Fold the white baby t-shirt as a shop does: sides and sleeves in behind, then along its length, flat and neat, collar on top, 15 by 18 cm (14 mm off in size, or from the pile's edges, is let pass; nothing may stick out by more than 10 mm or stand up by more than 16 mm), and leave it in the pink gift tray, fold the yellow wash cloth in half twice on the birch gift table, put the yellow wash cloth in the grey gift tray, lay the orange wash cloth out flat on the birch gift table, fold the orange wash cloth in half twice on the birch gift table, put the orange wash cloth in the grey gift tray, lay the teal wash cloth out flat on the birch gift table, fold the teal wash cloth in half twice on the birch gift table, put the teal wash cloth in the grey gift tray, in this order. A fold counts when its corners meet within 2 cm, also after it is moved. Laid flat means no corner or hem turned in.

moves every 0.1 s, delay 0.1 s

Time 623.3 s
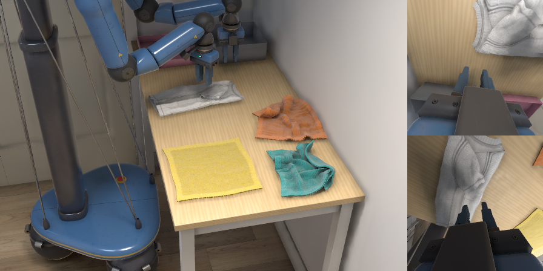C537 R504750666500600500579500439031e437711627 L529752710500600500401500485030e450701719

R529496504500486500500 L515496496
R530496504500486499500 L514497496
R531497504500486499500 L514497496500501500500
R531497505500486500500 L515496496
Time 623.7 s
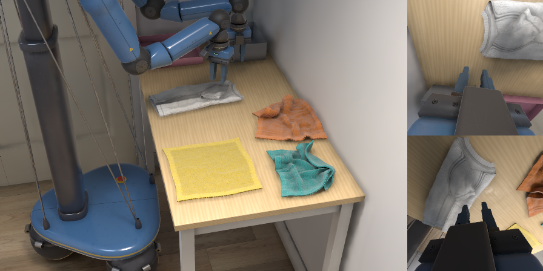C537 R517748668500600500590500457031e448707632 L535750709500600500401500487030e456698718

R532497505500486500500 L514496496500501500500
R533497506500486499500 L514496496500501500500
R533498506500486499500 L515496495
R533498506501486500500 L515496495500501500500
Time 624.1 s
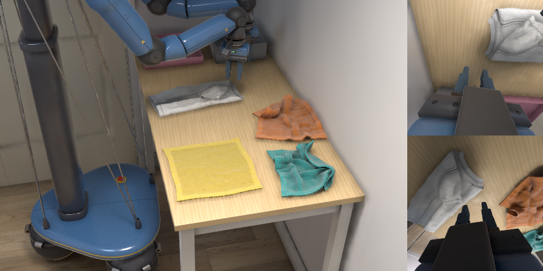C537 R531747670500600500598500478031e460701636 L542749707500600500401500489030e462693716

R534498506501486500500 L514497496
R532499506500487499500 L513497497500501500500
R529499506500489499500 L511497497
R523499505500491500500 L509497497500501499500
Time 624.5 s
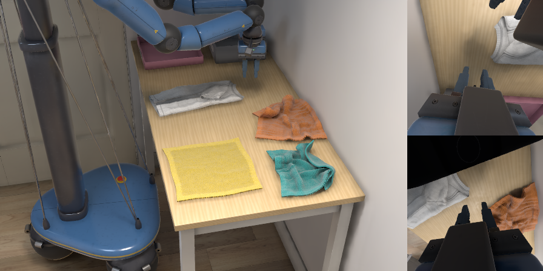C537 R546747673500600500600500499031e473691641 L548748705499600500401500490030e469687715

R516498503500494500500 L506498498
R508499502500497499500
hold
hold
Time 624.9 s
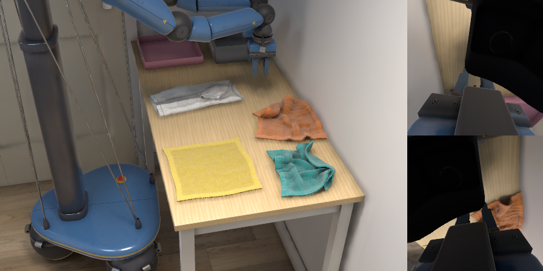C537 R554747674500600500600500509031e480683643 L551747704500600500400500491030e472684714

L500499500
hold
B496496505
B489487514
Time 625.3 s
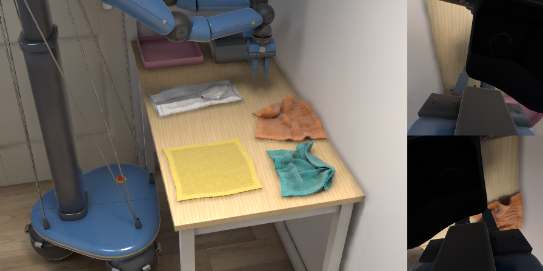C537 R553747674500600500600500509031e480684643 L551747704500600500400500491030e472684714

B481476523
B475469529
B471464533
B470462535
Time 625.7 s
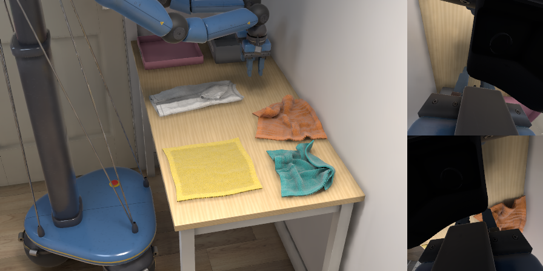C537 R545747675500600500599500516031e473684637 L541747704500600500401500483030e459684707

B471464535
B475468532
B480475526
B487483517
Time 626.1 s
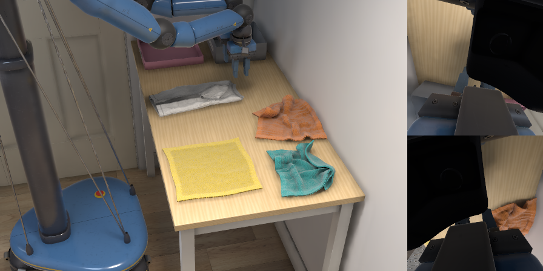C537 R534747673500600500597500525031e468684630 L527746701501600501403501474030e447684699

B494493508
hold
hold
hold
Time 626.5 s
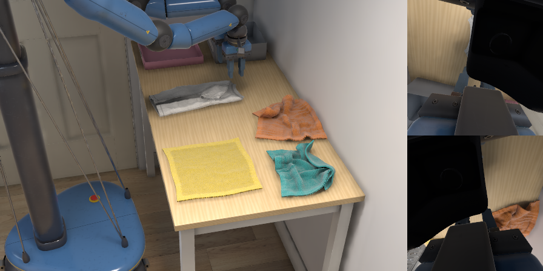C537 R531747672500600500596500528031e466684627 L523746701500600501404501471030e443684696

hold
hold
hold
hold
